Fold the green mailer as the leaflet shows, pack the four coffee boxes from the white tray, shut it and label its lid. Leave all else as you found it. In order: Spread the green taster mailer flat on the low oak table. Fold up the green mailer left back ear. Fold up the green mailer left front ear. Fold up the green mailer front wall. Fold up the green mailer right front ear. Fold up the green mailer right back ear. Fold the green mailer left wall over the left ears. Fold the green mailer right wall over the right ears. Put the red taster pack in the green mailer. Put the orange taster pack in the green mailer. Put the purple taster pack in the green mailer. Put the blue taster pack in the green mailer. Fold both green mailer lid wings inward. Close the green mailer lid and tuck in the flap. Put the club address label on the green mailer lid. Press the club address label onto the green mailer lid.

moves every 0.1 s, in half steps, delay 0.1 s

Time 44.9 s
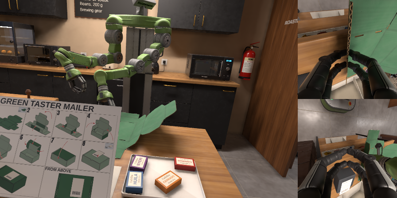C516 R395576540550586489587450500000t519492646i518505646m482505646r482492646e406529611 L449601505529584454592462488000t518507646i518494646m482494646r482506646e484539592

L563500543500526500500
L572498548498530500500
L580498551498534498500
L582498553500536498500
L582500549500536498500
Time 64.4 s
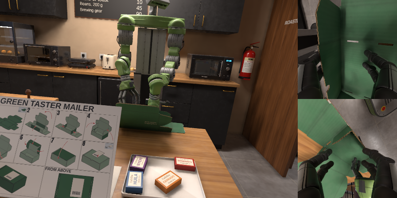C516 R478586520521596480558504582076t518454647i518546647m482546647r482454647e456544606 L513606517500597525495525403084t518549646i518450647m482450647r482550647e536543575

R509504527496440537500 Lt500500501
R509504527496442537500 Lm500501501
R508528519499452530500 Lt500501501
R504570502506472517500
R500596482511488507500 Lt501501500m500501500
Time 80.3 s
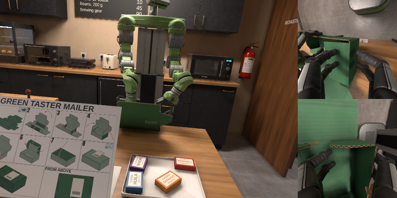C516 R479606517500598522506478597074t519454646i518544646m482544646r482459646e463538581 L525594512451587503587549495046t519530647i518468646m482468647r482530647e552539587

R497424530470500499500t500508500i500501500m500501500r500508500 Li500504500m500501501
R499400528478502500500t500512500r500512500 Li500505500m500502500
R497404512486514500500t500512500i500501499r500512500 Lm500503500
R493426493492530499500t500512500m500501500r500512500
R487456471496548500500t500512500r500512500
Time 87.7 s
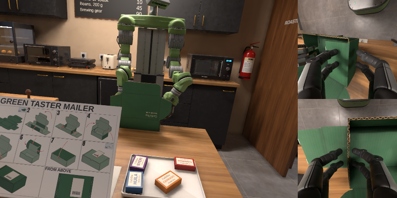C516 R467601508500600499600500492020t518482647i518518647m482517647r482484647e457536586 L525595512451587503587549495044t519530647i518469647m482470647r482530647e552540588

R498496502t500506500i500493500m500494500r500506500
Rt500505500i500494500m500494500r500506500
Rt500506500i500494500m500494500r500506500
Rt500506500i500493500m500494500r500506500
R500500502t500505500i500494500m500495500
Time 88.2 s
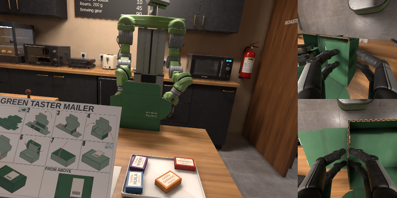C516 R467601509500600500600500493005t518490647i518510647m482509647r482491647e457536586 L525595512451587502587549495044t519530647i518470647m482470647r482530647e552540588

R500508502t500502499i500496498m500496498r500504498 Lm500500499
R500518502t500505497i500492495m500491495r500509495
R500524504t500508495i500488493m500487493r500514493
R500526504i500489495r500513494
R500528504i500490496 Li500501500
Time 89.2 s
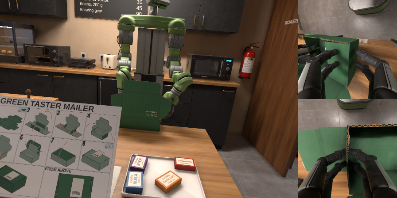C516 R467605508500600499600499493000t518493645i518507646m482507646r482493646e458537585 L525594512451587502587549495045t519530647i518469647m482470647r482530647e552540587

R498500504 Li500502499m500501500
R498496504
Ri500488495m500488494
Li500502500
Lm500501499
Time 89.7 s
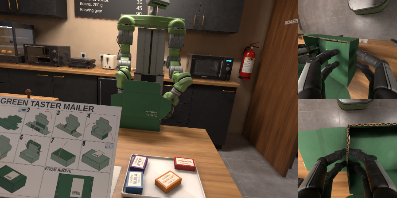C516 R467604508500600500600500493000t518493646i518507646m482507647r482493646e457537585 L525595512451587503587549495043t519530647i518470646m482469647r482530647e552540588

hold
L498500502i500501500
L492508501499502492500
L484516498498504484500m500500501
L480520498493502473500
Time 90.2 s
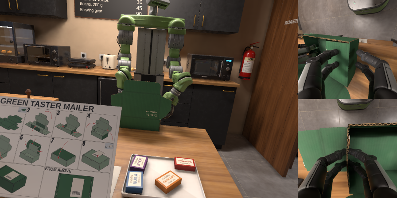C516 R467604509500600500600500493000t518493646i518507646m482507646r482493646e457537585 L524595512453588503588547495043t519530647i518471646m482470646r482530647e552540588

L480522498490500465500
R498498502 L484524500488500463500i500500501
L488526499486498467500t500497500i500500501m500501500r500497500
L494524501487498477500t500495500r500494500
L498520500488498485500t500495500
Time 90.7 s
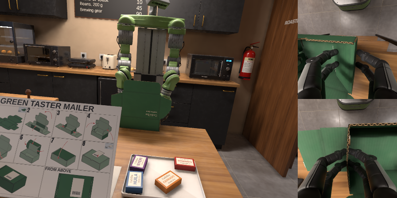C516 R467604509500600500600500493000t518493646i518507646m482507646r482493646e457537585 L520602511481598494598519491044t519529647i518469647m482470647r482529647e545543591

L502516502493500491500t500493498i500512497m500511497r500490497
L502512502497500494500t500481492i500533488m500531488r500472488
L504510502500500496500t500469485i500548475m500546476r500457476
L504506502498500496500t500470485i500543475m500541477r500458475
L506504501497500494500t500476487i500532481m500531482r500463478
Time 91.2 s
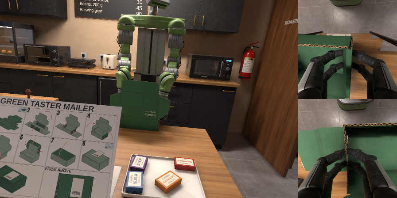C516 R467604508500600500600500493000t518493646i518507646m482507646r482493646e457537585 L521605510487599491599512491005t519513641i518491640m482492640r482513641e544545592

L506502501499498494500t500476488i500529484m500529484r500464478
L506500501
L506502501500500496500m500530483
L506502501i500531481m500531481
L506504501
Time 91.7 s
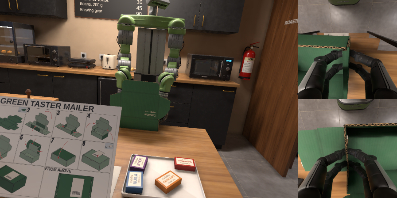C516 R467604509500600500600500493000t518493646i518507646m482507646r482493646e457537585 L523606510491599490599508492003t519510642i518491641m482491641r482510642e544545592

L508504501
hold
L506504503
hold
hold
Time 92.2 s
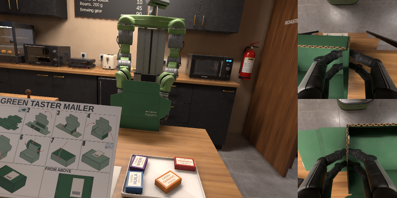C516 R467604509500600500600500493000t518493646i518507646m482507646r482493646e457537585 L524606510492599490599507492003t519510642i518491641m482491641r482510642e544545592

hold
L502508504t500482490i500524487m500525487r500471482
L502514504t500488494i500517493m500518493r500478489
L502518504t500491496i500512496m500513496r500483492
L502522504t500493497i500509497m500510497r500486493
L502528504t500495498i500507498m500508498r500488495
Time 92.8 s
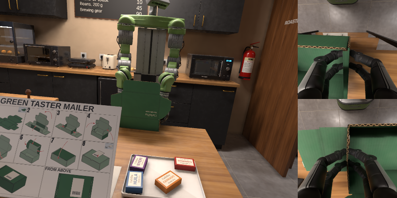C516 R467604509500600500600500493000t518493646i518507646m482507646r482493646e457537585 L524606510492599489599507492004t519510642i518490642m482490642r482510643e544545592

L502532504t500497499m500509496r500490496
Lt500498500i500507498m500509497r500493498
L500518504t500499500m500508497r500494499
L501506506i500506498m500507498r500495499
Rm500489496 L501498506i500505498m500506498
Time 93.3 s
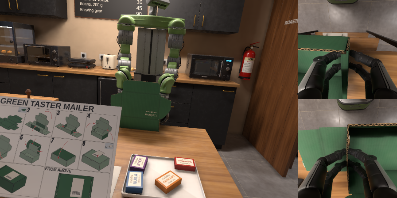C516 R467604509500600500600500493000t518493646i518507646m482507646r482493646e457537585 L524608510492599489599507492006t519511643i518489643m482489643r482510642e544546592

L502492504
L502488504i500505498
Lm500505498
Lt500499499i500505498
hold
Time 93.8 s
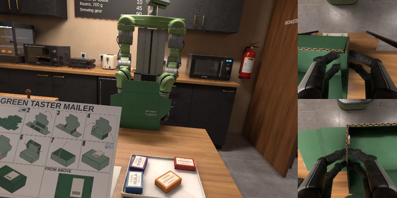C516 R467604509500600500600499493000t518493646i518507646m482508647r482493646e457537586 L524606510492599490599507492006t519511643i518489643m482489643r482510643e544545593

hold
Lt500498500
hold
L500496504i500504499
hold
L500498504i500505498
Lm500505498
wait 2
Rt500504499i500494498m500494498r500506498 Lt500499499i500503499m500502499r500497499
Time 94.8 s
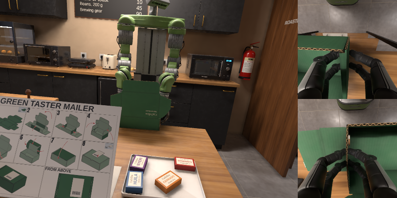C516 R467604509500600500600500493000t518492646i518507647m482508647r482493647e457537586 L524606510492599490599507492007t519511643i518488644m482488643r482510643e545545593

Rt500499500i500499500m500499500r500501500 Lt500499500i500500501m500501500r500499500
Ri500501500m500501500r500499500 Lt500501500i500499500m500499500r500501500
Rt500498500i500502500m500502500r500499500 Lt500502500i500498500m500498500r500502500
Rt500498499i500502499m500502499r500498499 Lt500503500i500498499m500498500r500502500
Rt500498500i500503500m500503500r500497500 Lt500503500i500497500m500497500r500503500
Rt500492500i500509500m500509500r500491500 Lt500511502i500490502m500490502r500511502
Rt500490501i500511500m500511500r500488500 Lt500517502i500484502m500483502r500517502
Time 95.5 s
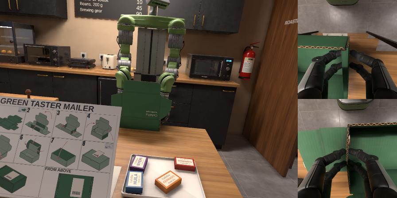C516 R467604509500600500600500493005t518489646i518510646m482511647r482490647e457537585 L525606510492599490599507492013t519514643i518485644m482485644r482514643e545545593

Lt500516502i500485502m500484502r500516502
Rr500494500 Li500489501r500512502
Lt500504501
Lt500502501m500497501
R498474502t500495500i500505500m500505500r500495500 L491498493503500494500
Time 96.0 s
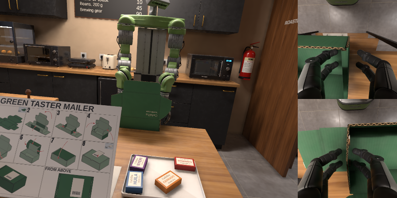C516 R467604509500600500600500493025t518480647i518520646m482521647r482479647e457537585 L524606510492599490599507492048t519532646i518468646m482468646r482532646e545545593

R496430504t500491500i500510500m500509500r500491500 L477496476508498483500
R476420515499504494500i500509500 L468500467512498479500
R441454533496510482500t500495500 L468508469512498479500
R413494548495516470500 L478516480508500485500
R402518557494518466500e449534562 L487514491503500492500e487490477
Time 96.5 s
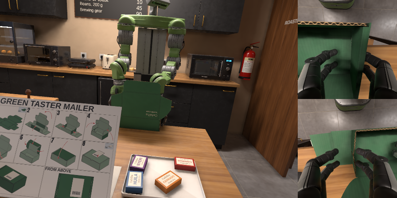C516 R459592513508600497599491488043t518471647i518530646m482530647r482471647e454534590 L519608504507600499600493493049t519533647i518468646m482467647r482532647e538540581

R400530560494518466500e472522533 L496514500e495502492
R402536557494520466500 L500516504i500499501
R401534553492520467500 L502516504i500498501
R402536555492520467500 Li500497502m500497501
R410546544492516465500 L502516504r500498500
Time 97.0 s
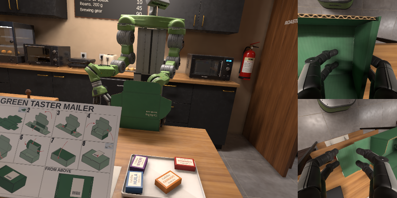C516 R432600528540591485586458473044t518470647i518530646m482530647r482470647e441540606 L518608503508600499599492493049t519534647i518469646m482469646r482535647e536539577

R425568527490512461500 Li500496502m500496501r500497500
R444584502487508459500 Lt499498500
R464594486486504461500 Li500495502
R479584478486502467500 Lm500495502
R492548487492502483500 Lt500497499
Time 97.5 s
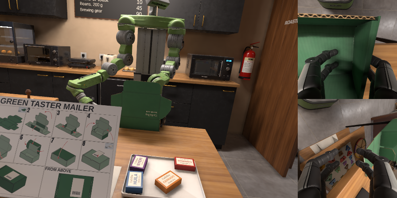C516 R419621529568568473563427474044t518470647i518530646m482530647r482470647e423545598 L518608503508600499599492493049t518534647i518469646m482469646r482534647e536539577

R499514494 Li500494502r500496499
R504500500 Lm500494501
Li500493502m500494501
Lm500494502
Lm500494502
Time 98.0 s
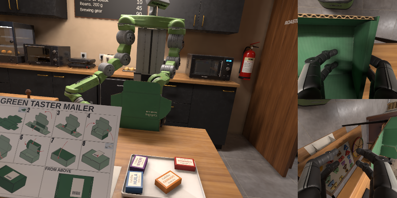C516 R419622529569567472562426475044t518470647i518530646m482530647r482470647e422546597 L518608503507600499599493493049t518533646i518468646m482468646r482533646e536539577

R502502498 Lt501498500r500497500
Li500493503
Lm500493502
hold
Lt500498500
R502500500 Li500492502
R524516495 Lm500493501
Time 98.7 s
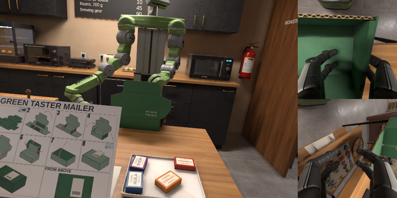C516 R419623528569567472562426475044t518470647i518530646m482530647r482470647e422546596 L518608503507600499599493493049t519533647i518468647m482468647r482533647e536539577

R553536492
R566524493 Lm500492501
R558486496500500502500 Lt499499500
R542448497501498506500e544504533 Li500491502
R532430498503494508500
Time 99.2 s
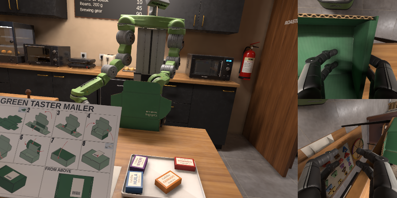C516 R430625527568567473563426475044t518470647i518530646m482530647r482470647e429549599 L518608503507600499599493493049t519533647i518468647m482468647r482533647e536538577

R528422495503488510500
R533422490503482510500
R541426487503474508500 Lt500499499m500492501
R547430487502468504500 Li500491502
R553434484502466500500
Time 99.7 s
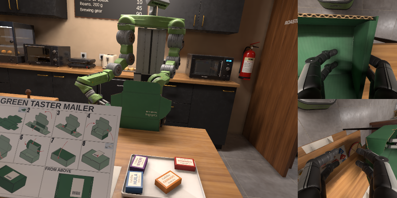C516 R439607526565574482572433481044t518470647i518530646m482530647r482470647e436544602 L518608503507600499599493493049t518533647i518468647m482467647r482533647e536538577

R554436478502466498500
R557442471499470494500 Lt501499500
R561450467499476492500
R567466468501490494500
R573480472500508500500m500502500 Li500490501
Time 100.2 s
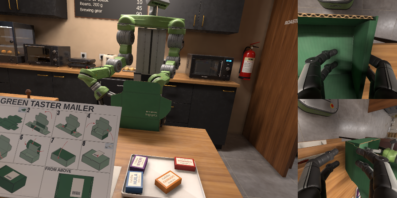C516 R455590519569572501572431501043t518470647i518530646m482529647r482470647e438535590 L518608503507600499599493493049t519533646i518467647m482467647r482533647e536538577

R568502482501514510500
R557518492500512522500 Li500490502r500498500
R538526496501508530500m500504501 Lt500500501i500490502
R520528500502504532500m500505501
R508526501501500530500i500501501 Lt499500500
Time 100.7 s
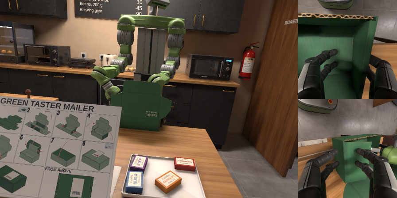C516 R468593516557582496582443494043t518470647i518529646m482529646r482470647e447538594 L518608503507600499599492493050t519533647i518467646m482466646r482533647e536538577

R506524499501500528500i500501501 Lm500493502
R508524499499500530500m500500501 Lr500499499
R512524497496500535500m500499500 Lm500494502
R514526496494502539500m500498500
R512528497492502537500t500502500m500499500r500501500
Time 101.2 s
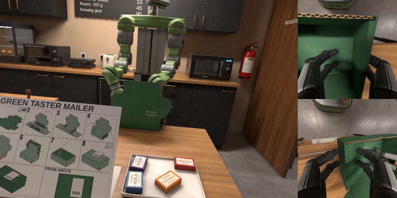C516 R470599515532595495595468495045t518470647i518532647m482531647r482470647e452540595 L518608503507600499599493493050t518533647i518467646m482466647r482533646e536538577

R508528497491502529500t500506500i500499500r500505500 Lr500499500
R502522498492502519500
R496518498493500511500t500506500r500505500
R494514501497500506500t500500499r500505500
R494512501499500506500r500505500 Lm500495501
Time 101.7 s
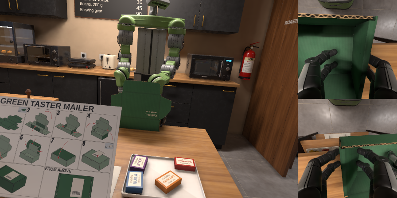C516 R471604514513598489599486495041t518475647i518532647m482531647r482475647e455542598 L518608503507600499599493493050t518533646i518467646m482466647r482533646e536538577

R494510501501502506500t500498500i500499500r500505500
R494508501501502506500r500505500
R492506501r500505500 Li500490502
R492506499500500504500r500505500
R492504499501500506500t500510497i500485496m500485496r500513495
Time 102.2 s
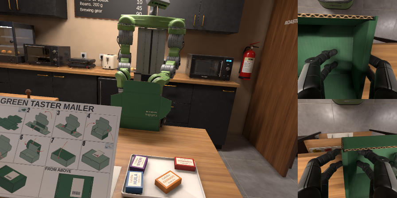C516 R469606515509599489599491494042t518474647i518532647m482531647r482482647e456543598 L518608503507600499599493493050t518533646i518467646m482466647r482533646e536538577

R494502501t500524490i500466487m500465486r500530484 Lr500500501
R494502501t500534482i500451474m500451473r500542470
R494500501t500526485i500457476m500457475r500541470
R494496499t500521488i500464479m500463478
R498492498t500516491i500475487m500473485r500535474 Lt501500500m500495501r500500499
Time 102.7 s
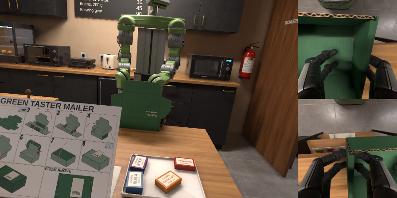C516 R467607515506599490600493493002t518492640i518511640m482511640r482493642e456543598 L518608503507600499599493493050t518533646i518467646m482467647r482533647e536538577

R498494500
Ri500474486 Lm500496501
Ri500473485m500471483
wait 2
R500500500t500513492i500476487m500474485r500531478
R500506500t500508496i500484493m500481491r500524485
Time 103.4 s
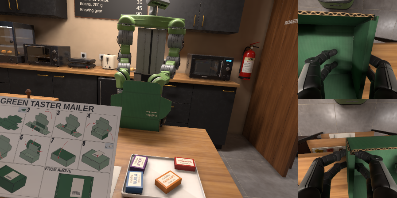C516 R467607515506599490600493493003t518493640i518512641m482512641r482493642e455543598 L518608503507600499599493493050t519533647i518467646m482466647r482534646e536538577

R500508500t500504499i500490497m500488496r500519490
R500512500t500501500i500494498m500492497r500515492
R500518500t500500501i500497500m500495499r500512494 Lm500497501
R500522502t500498501i500499500m500497499r500510495
R500520502t500498501i500500501m500498500r500508497
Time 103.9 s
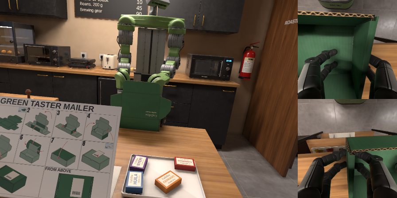C516 R467608514506599489600493493005t518491641i518513642m482513642r482493642e455543598 L518608503507600499599493493050t519533647i518467646m482466647r482533646e536538577

R500516502t500498501r500506499
R500504502t500498501i500498499
R500492504t500498501i500498499r500505499 Lm500497501
R502488504t500498501m500497499r500505498
R502490502t500505499i500492498m500491497r500512496
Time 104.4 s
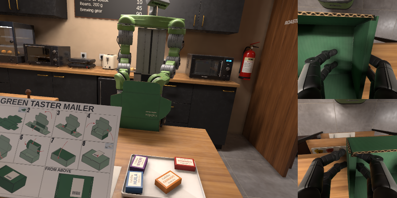C516 R467608515506599489600493493010t518488643i518515643m482515643r482492643e455543598 L518608503507600499599493493050t519533647i518467646m482466647r482534646e536538577

Rt500505499i500493498
R500496500m500492498 Lm500498501
R500500500i500494498r500513495 L500500500500500500500i500489502
Ri500493498m500492497
hold
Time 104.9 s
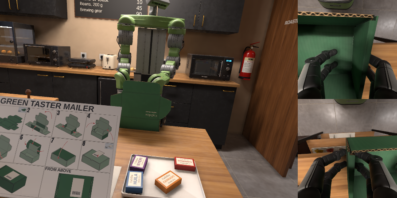C516 R467608514506599489600493493006t518491643i518513643m482514644r482493644e455543598 L518608503506600499600494493055t519533647i518462648m482465647r482534646e536538577

L500502504i500496501m500501499
Li500497501m500502499
R500502504 L501506506t500498500i500501499m500505499r500497500
R503506506 L501518510500498496500t500494499i500510498m500510498r500491499
R503510506t500502500 L501526512499498494500t500490498i500516496m500514497r500486497
R503516506i500494498 L504524514t500491498i500514498m500510498r500488498
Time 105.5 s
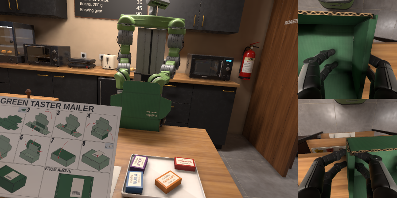C516 R467608515506599489600493493006t518491643i518513643m482513644r482493645e455543598 L518608503508600499599492493054t519532646i518462646m482472646r482533646e536538577

R502518504 L503524512t500494499i500510500m500502500r500491499
R502518504 Lt500497500i500500502m500496501r500496500
R500514504m500493498r500512495 Lt500499500i500495502m500494501r500498500
R500506504 Lt500499500m500493501r500499500
R502498504t500502499 Lt500499500m500493502r500499500
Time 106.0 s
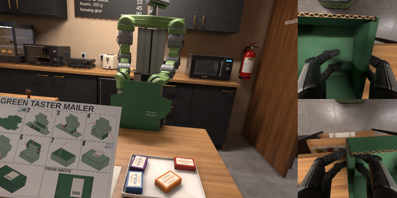C516 R467608515506599488600493493006t518491643i518513643m482513643r482493644e455543598 L518609503509600499599491494044t519531646i518472644m482477644r482531646e536538577

R502492504 Lt499500500i500494503m500492502
R502490504 Lr500499500
Li500493503r500500501
Rr500513494 Lm500491502
Lt501500500
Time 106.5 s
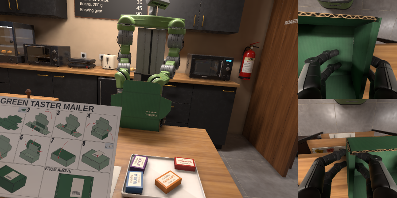C516 R467607515506599489600493493006t518491643i518513644m482513644r482492645e455543599 L518609503508600499599492494044t518532646i518472643m482477644r482532647e536539577

Lr500500499
Rt500507496i500486493m500485493r500520489 L505510508r500500499
Rt500518490i500471483m500470483r500534477 L513488507m500491502
Rt500524484i500463474m500462474r500541467 L521458504500500500500t500501500i500494503m500491502r500501500
Rt500523485i500464475m500462474 L520422498499500506500i500497501
Rm500462473 L518400498499504510500t500496500i500504500m500504500r500496500
Rt500522486r500539469 L524396497499514512500i500505500m500504500
